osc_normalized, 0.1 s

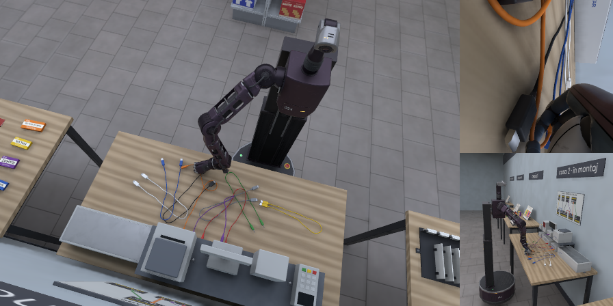R 313 -410 805, -42 -58 -70, 81 -59 0, 0, tips 15 31 91, 17 41 91, 6 37 54, -9 36 47, -19 35 43. Base. Camera 858 -183 2210, -43 -4 -90, -22 97 6

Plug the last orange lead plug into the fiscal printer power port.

[0.000, 0.000, 0.000, 0.000, 0.000, 0.000, 0.26, -0.001, -0.030, -0.009, 0.000, 0.023, -0.002, 0.000, 0.002, -0.009, -0.005, 0.003, 0.008, 0.000, 0.000, 0.000, 0.000, 0.000, 0.000]
